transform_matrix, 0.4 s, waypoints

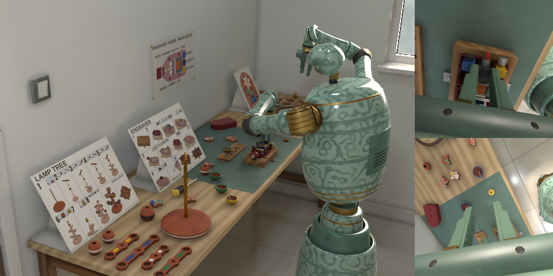R 456 -334 379, 20 -17 -97, -98 1 -20, 29. L 494 -87 77, -1 0 -100, -96 -27 1, 17. Base. Camera -973 1906 1079, 63 -68 -38, -73 -68 1
right matrix: -0.044 -0.979 0.197 0.456 -0.985 0.010 -0.171 -0.334 0.165 -0.201 -0.965 0.379; gripper: 0.029
left matrix: 0.272 -0.962 -0.007 0.494 -0.962 -0.272 0.001 -0.087 -0.003 0.006 -1.000 0.077; gripper: 0.017
base: 0.000 0.000 0.000

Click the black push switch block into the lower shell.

right matrix: -0.044 -0.979 0.197 0.457 -0.985 0.010 -0.171 -0.334 0.165 -0.201 -0.965 0.379
left matrix: 0.274 -0.962 -0.006 0.494 -0.962 -0.274 -0.015 -0.087 0.012 0.010 -1.000 0.075; gripper: 0.015
